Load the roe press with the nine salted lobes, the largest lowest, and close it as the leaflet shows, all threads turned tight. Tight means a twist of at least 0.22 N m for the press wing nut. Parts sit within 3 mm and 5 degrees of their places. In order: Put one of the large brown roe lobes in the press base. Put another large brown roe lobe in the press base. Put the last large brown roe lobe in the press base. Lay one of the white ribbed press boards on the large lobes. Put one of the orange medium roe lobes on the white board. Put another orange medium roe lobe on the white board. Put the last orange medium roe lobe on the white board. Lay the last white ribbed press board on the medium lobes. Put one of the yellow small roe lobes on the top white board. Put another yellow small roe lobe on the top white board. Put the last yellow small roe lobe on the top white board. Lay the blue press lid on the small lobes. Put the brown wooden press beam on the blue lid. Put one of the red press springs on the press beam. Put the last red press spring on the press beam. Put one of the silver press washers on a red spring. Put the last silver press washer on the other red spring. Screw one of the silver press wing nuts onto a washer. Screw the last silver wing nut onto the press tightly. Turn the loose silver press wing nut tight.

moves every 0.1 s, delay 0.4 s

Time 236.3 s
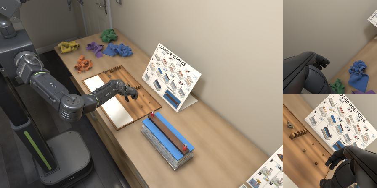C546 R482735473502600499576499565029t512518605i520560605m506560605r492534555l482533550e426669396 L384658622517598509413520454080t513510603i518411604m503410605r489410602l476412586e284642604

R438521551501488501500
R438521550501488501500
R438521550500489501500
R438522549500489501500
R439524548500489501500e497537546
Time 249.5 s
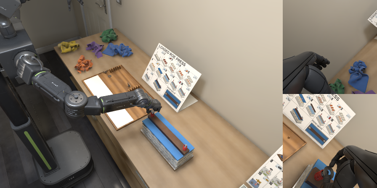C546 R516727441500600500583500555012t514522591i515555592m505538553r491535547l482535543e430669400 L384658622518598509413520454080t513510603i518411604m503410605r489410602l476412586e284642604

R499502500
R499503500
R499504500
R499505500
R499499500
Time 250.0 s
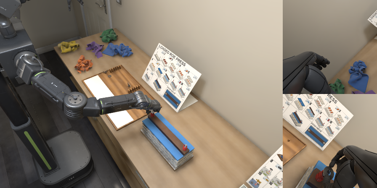C546 R516728441501600506583496555012t514522591i515555592m505538553r491535547l482535543e429669399 L384658622518598509413520454080t513510603i518411604m503410605r489410602l476412586e284642604

hold
hold
hold
hold
hold
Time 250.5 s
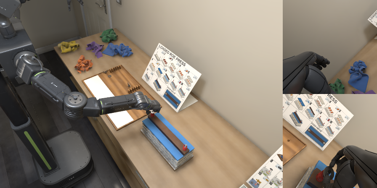C546 R516728441501600506583496555012t514521591i515554591m505538553r491535547l482535543e429670400 L384658622518598509413520454080t513510603i518411604m503410605r489410602l476412586e284642604

R498496499
R498494499
Rt501505497i501495498
R499495500
hold
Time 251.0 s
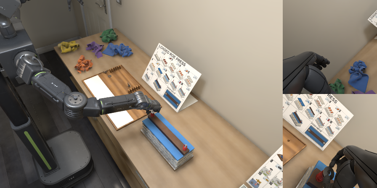C546 R516728441501600506583496555012t514521591i515554591m505538553r491535547l482535543e429669399 L384658622517598509413520454080t513510603i518411604m503410605r489410602l476412586e284642604

R499498500
hold
hold
hold
hold
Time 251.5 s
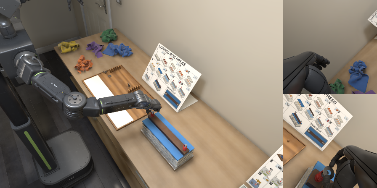C546 R516727441501600506583496555012t515522591i515555592m505538553r491535547l482535543e429669399 L384658622517598509413520454080t513510603i518411604m503410605r489410602l476412586e284642604

R497499501
hold
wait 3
R500499499501500502500
R500499499502500504500
R500499499503500505500
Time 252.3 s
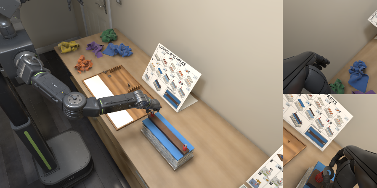C546 R516727442501600506583496555012t515522591i515555592m505538553r491535547l482535543e429669399 L384658622517598509413520454080t513510603i518411604m503410605r489410602l476412586e284642604

R500499500504500506500
R500499499504500506500
R501499499504500506500
hold
hold
hold
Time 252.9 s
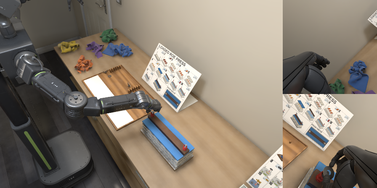C546 R516727441496600508583499555012t515522591i515555592m505538553r491535547l482535543e430670400 L384658622517598509413520454080t513510603i518411604m503410605r489410602l476412586e284642604

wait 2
R498501499
R498502499500500501500
R498504499
R498504500
R498505500
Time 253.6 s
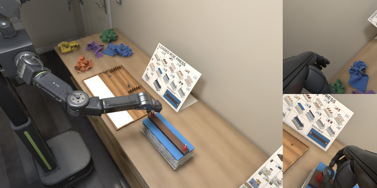C546 R516727441491599512583501555012t515522591i515555592m505538553r491535547l482535543e431671403 L384658622517598509413520454080t513510603i518411604m503410605r489410602l476412586e284642604

R499505500
R499505500
R499499500
hold
hold
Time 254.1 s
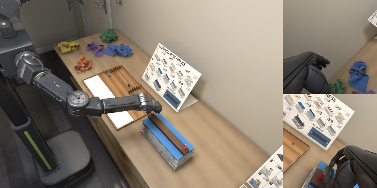C546 R516728441490599512583502555012t515522591i515555592m505538553r491535547l482535543e431671403 L384658622517598509413520454080t513510603i518411604m503410605r489410602l476412586e284642604

hold
hold
hold
R498495500
R498493499
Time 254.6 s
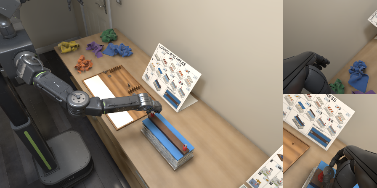C546 R516728441490599512583502555012t515522591i515555591m505538553r491535547l482535543e431671403 L384658622517598509413520454080t513510603i518411604m503410605r489410602l476412586e284642604

hold
hold
R499498500
hold
hold
